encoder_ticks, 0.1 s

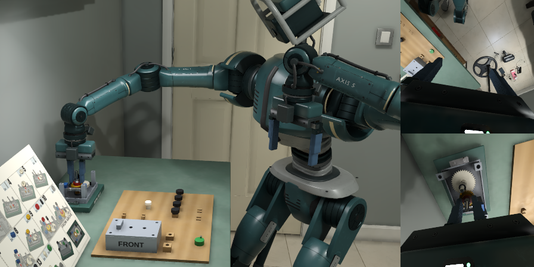R joints 88 47 -106 62 96 -74 -36, 560 -398 78, 0 -2 -100, -76 64 -1, 22. L joints 110 67 -80 130 115 -106 68, 308 249 314, 0 0 -100, 0 100 0, 110. Torso joints 363. Base. Camera 1094 943 671, -58 -76 -30, -80 59 3
3053,2585,839,2751,3146,1202,1640,22,3301,2805,1140,3523,3360,839,2816,110,363,0,0,2048

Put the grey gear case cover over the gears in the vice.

3061,2588,841,2757,3145,1193,1642,22,3301,2805,1140,3523,3359,839,2816,110,363,0,0,2048
